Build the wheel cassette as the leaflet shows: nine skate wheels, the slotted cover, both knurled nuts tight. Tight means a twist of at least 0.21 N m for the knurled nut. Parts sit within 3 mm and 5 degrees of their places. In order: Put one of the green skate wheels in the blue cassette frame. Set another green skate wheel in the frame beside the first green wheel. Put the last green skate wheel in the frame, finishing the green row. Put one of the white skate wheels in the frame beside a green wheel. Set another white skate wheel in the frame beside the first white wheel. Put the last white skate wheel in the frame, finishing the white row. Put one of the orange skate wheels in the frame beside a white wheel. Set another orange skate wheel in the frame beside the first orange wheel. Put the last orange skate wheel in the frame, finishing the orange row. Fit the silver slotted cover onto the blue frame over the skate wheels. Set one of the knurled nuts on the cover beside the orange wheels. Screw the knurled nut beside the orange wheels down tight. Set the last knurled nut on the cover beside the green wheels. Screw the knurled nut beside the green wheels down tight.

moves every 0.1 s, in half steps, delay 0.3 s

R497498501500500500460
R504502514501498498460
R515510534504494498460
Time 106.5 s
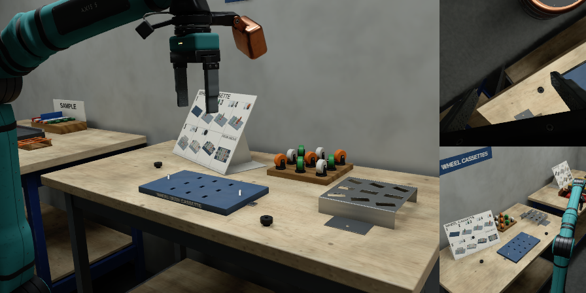C513 R488524435500600500451500587110

R532522562507490495460
R546532587510486492474
R555538602511484490500
R558542612512482489500
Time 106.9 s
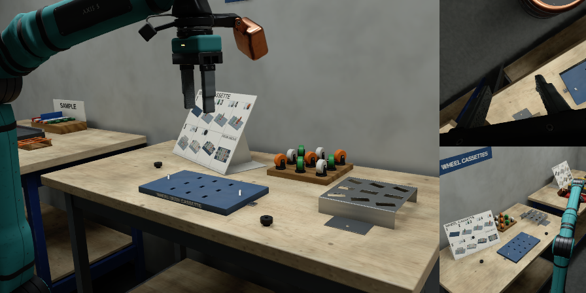C513 R489525438501600501449499586056

R561542614514480490500
R563544616516480489500
R562544616515480489500
R563542616515482489500
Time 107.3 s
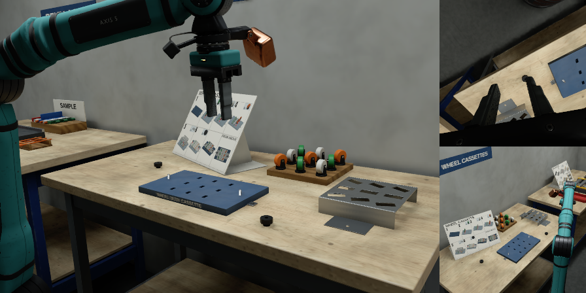C513 R499532455505600507441497581040

R561542615514482489500
R562542615514482489500
R562542616515480490500
R562542617514480489500
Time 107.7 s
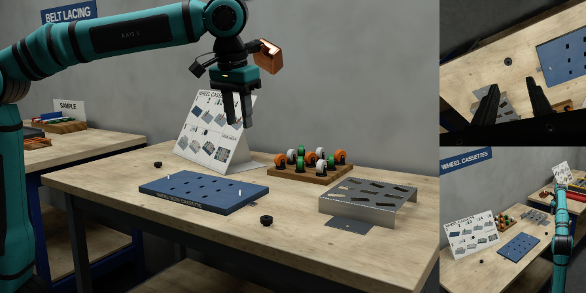C513 R510540475509598516432494573040

R563544618514480489500
R561542615514482488500
R562544615514482489500
R561542615515482489500
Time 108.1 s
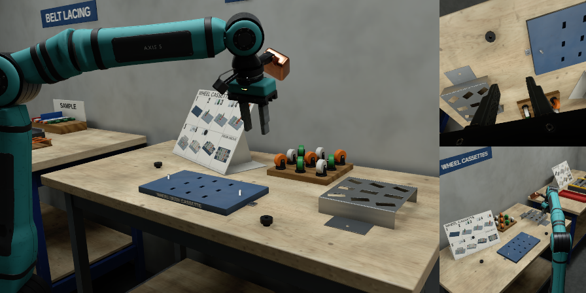C513 R521547494513596525424493564040

R561542617515480490500
R561542615515480489500
R561542615513480490500
R562542616513482489500
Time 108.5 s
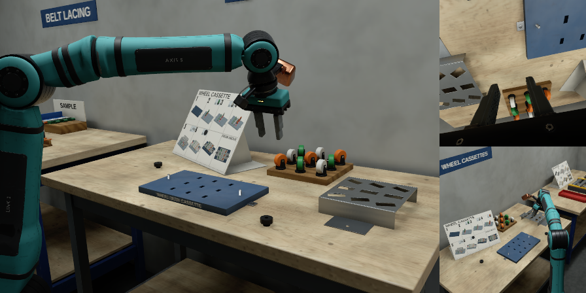C513 R532555514515593534417493555040

R563542616513482489500
R562542615516482489500
R560542615516480490500
R561542614514480489500
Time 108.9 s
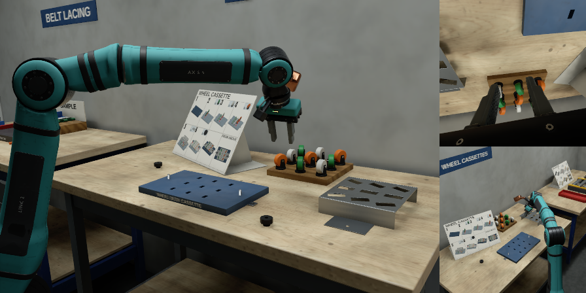C513 R543563534516589542411495545040

R557544612512480490500
R552548606513482490500
R540550591513484491500
R526548569512488493500
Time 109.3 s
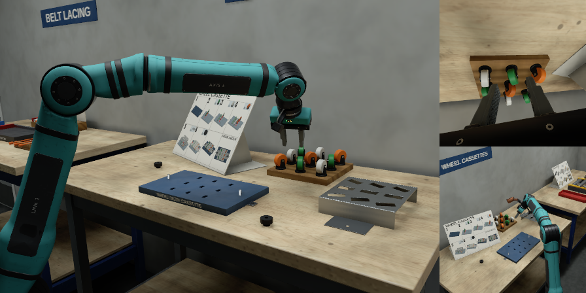C513 R554570553515584551406497533040

R513534544508492494500
hold
hold
R498498502500500500500
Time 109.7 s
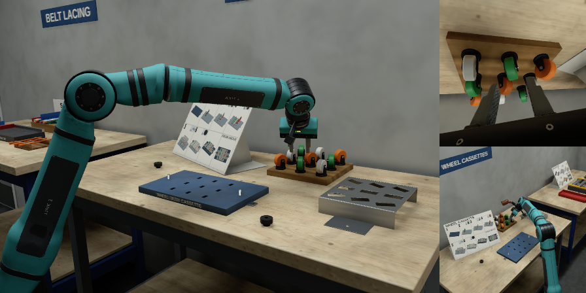C513 R561579568514580558403499525040

hold
hold
R500506506
R502518514
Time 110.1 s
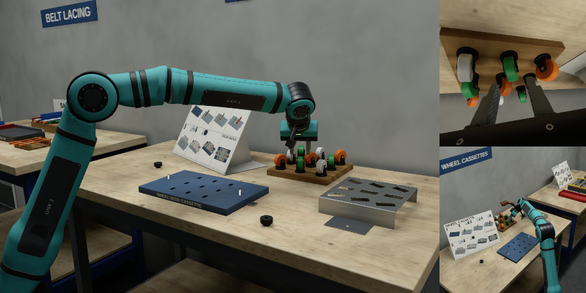C513 R561581570514579559403500524040

R503530522
R505536526
R504528522
hold
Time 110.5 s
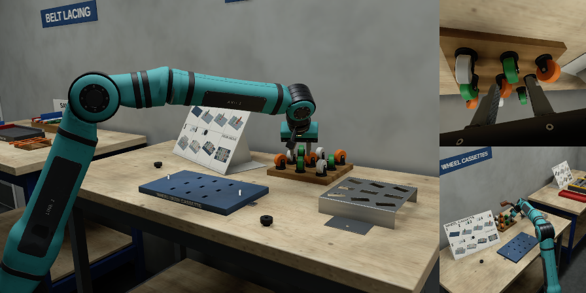C513 R562583571514579559403500524040

hold
R496496500498500500460
hold
hold
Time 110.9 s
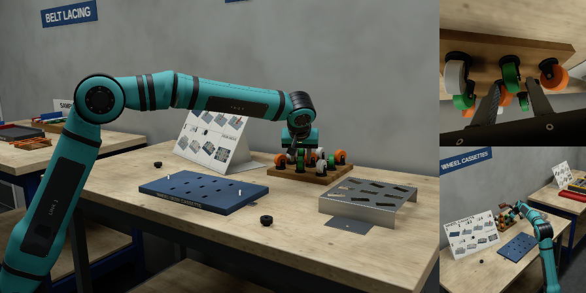C513 R563588574514579559403500524040

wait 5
R496496500
R496494500
hold
hold
hold
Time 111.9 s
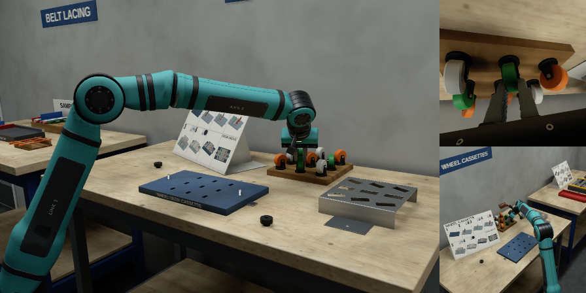C513 R563588574514580558403500524017

R498492502
R496474502
R496448502
R490416500
R478396498
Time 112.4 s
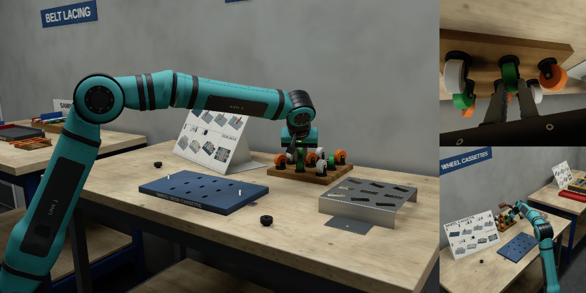C513 R562587574514580558403500524017

R446400495
R414420494
R386452494
R372476492
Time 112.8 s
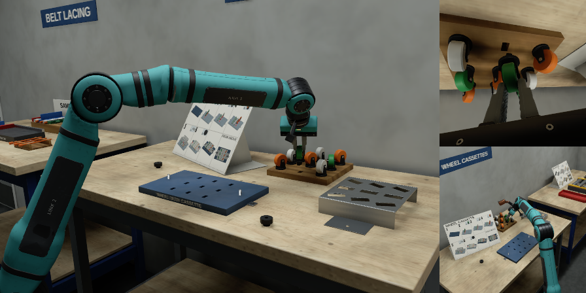C513 R561576574514580558403500524017

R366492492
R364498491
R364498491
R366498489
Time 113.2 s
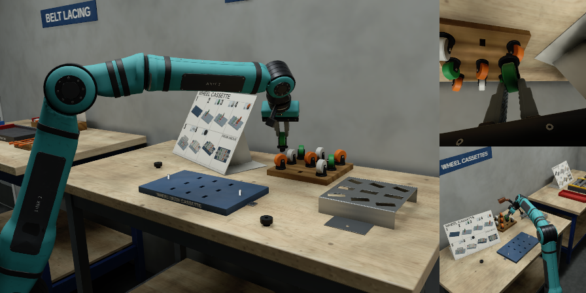C513 R545566573514580558403500524017

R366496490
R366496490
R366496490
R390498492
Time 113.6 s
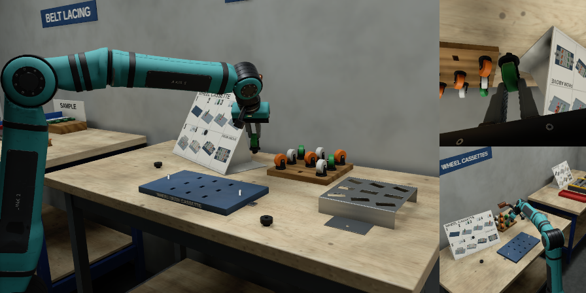C513 R522566572515580558403500524017

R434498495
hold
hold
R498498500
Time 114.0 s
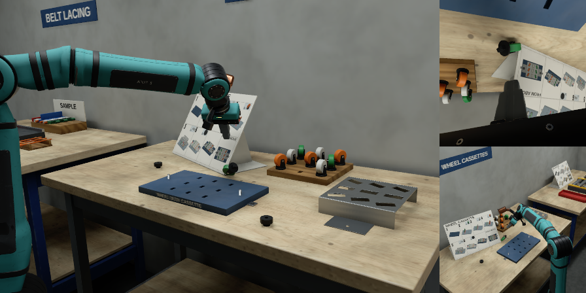C513 R500565570515580558403500524000

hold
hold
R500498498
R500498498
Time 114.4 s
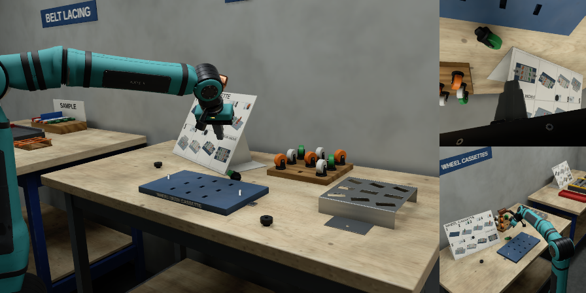C513 R497566570514580558403500524000

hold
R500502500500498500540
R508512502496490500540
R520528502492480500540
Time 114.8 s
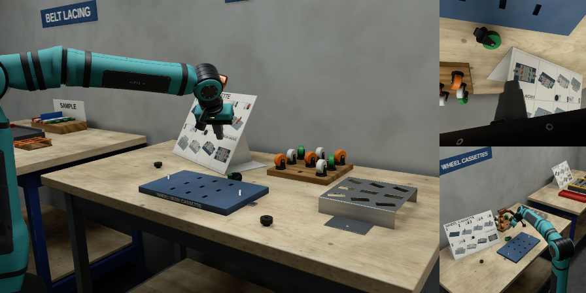C513 R497566570514580558403500524000

R532544505488470500535
R540558504486462499500
R542564506486456499500
R538570504486456500500
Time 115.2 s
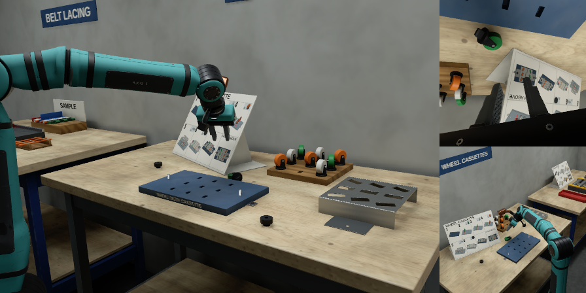C513 R498568570511581557402500519040

R526574502485456501500
R515572500485460500500
R504562499487466500500
R499544497490474498500
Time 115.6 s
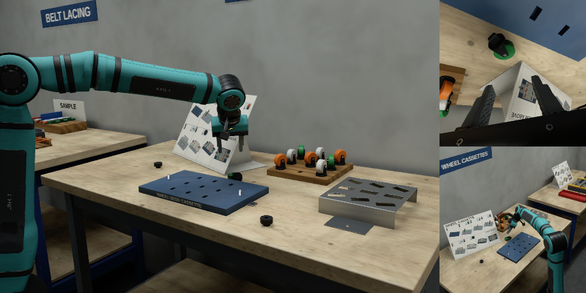C513 R506578571499586552400502495056

R497524497
hold
R498500499
hold
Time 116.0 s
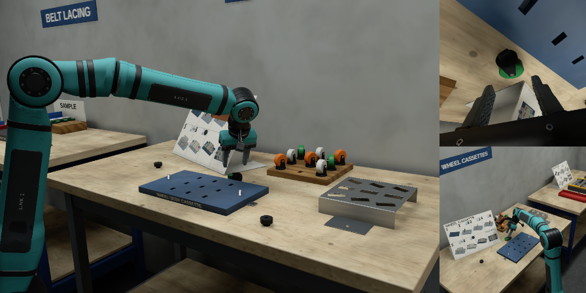C513 R508590571488589544404500474056

hold
hold
R498512504499498502500
R498526508
R499538511
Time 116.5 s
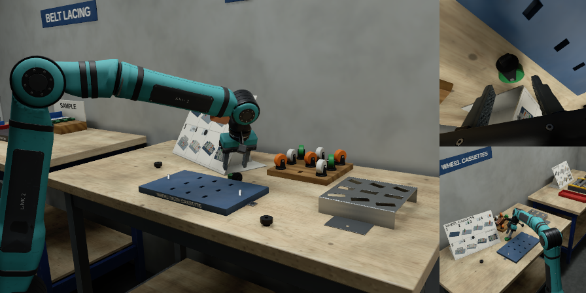C513 R508591571488590542404501471056

R496538512
R494534511
R493530510
R496520507
